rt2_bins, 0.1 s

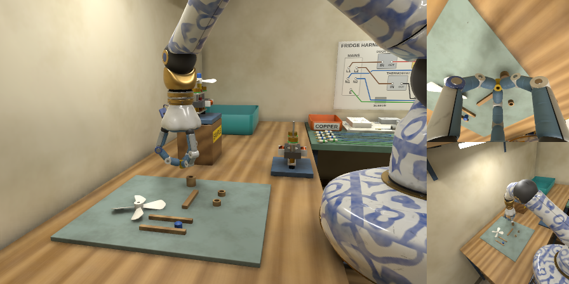R 554 -68 60, 1 0 -100, -89 -46 -1, 8, tips 0 -12 132, 11 6 132, -10 6 132. Base. Camera 211 558 290, 37 -90 -24, -92 -38 -1

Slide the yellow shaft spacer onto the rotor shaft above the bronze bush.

0 114 113 140 127 129 140 255 128 128 128 128 128 128 128 128 128 128 128 128
